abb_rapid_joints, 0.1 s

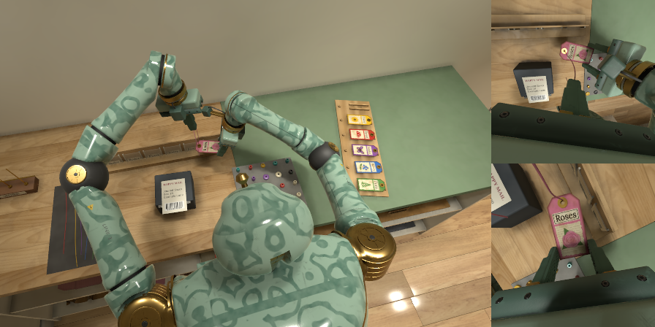R joints 86 12 -55 85 114 -124 34, 576 -6 124, 9 30 -95, 95 -30 -1, 49. L joints 126 19 -90 69 -103 119 -4, 574 73 263, -7 -21 -98, -29 -93 22, 0. Torso joints 204. Base. Camera 20 85 964, 48 -15 -86, -27 -96 2
T_ROB_R: MoveAbsJ [86.3,12.3,-55.2,85.3,113.9,-123.9,33.8], vmax, fine, tool0;
T_ROB_R: g_MoveTo 48.7;
T_ROB_L: MoveAbsJ [125.8,19.4,-89.8,69.4,-103.3,118.7,-3.9], vmax, fine, tool0;
T_ROB_L: g_MoveTo 0.0;
Set_torso [204.5];
Set_base [0.0,0.0,0.0];

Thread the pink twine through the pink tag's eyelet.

T_ROB_R: MoveAbsJ [88.0,11.9,-55.3,84.1,115.3,-124.5,34.0], vmax, fine, tool0;
T_ROB_R: g_MoveTo 40.0;
